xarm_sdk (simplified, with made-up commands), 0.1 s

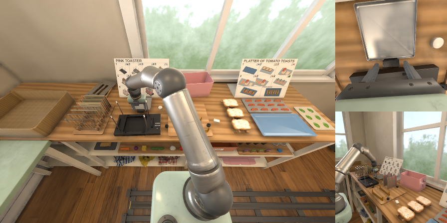R 543 348 870, 0 0 -100, -1 -100 0, 70. Base. Camera 9 150 1481, 64 0 -77, 0 -100 0
arm.set_servo_cartesian([543.5, 348.5, 870.1, 179.9, 0.1, -0.5])
arm.set_gripper_position(541)
base.move(0.0, 0.0, 0.0)

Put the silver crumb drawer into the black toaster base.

arm.set_servo_cartesian([543.5, 349.4, 855.1, 180.0, 0.0, -0.5])
